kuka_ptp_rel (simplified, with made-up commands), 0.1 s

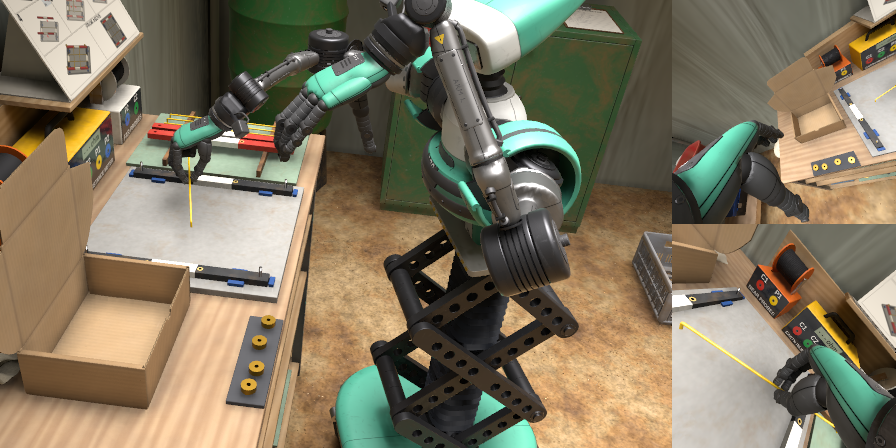R joints 94 47 -85 104 50 -74 61, 595 -155 946, 7 -7 -100, 100 -1 7, 1, tips 15 39 124, 24 55 125, 7 55 126, -10 41 62, -21 40 56. L joints 116 67 -48 104 88 -114 34, 413 323 1268, 0 0 -100, -100 0 0, 96, tips 15 12 123, 21 -106 124, 4 -106 125, -13 -107 122, -28 -104 102. Torso joints 221. Base. Camera 589 1151 1701, -20 -81 -55, -98 18 9

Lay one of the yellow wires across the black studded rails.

R: PTP_REL {A1 0.10, A2 -4.31, A3 -0.37, A4 -3.69, A5 -1.08, A6 -2.49, A7 3.55}
R: GRIP(0.0)
L: PTP_REL {A1 0.07, A2 -0.04, A3 0.02, A4 -0.01, A5 0.01, A6 -0.06, A7 0.02}
